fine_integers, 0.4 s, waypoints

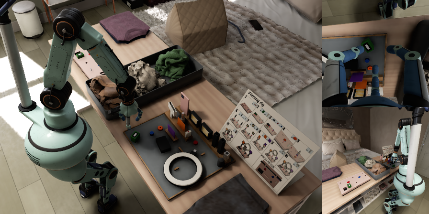R 159 -272 930, -1 2 -100, 80 59 1, 61, tips 0 -39 146, 34 19 147, -33 19 146. Base. Camera -498 -999 2098, 53 42 -74, 62 -78 -1
15920,-27202,93034,-14084,-27895,-246,6114,0,-3865,14644,3353,1902,14658,-3338,1919,14606,0,0,0

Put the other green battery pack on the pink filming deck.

15121,-29035,88115,-14086,-27900,-87,6148,0,-3850,14642,3348,1936,14657,-3343,1930,14599,-1,-1,0
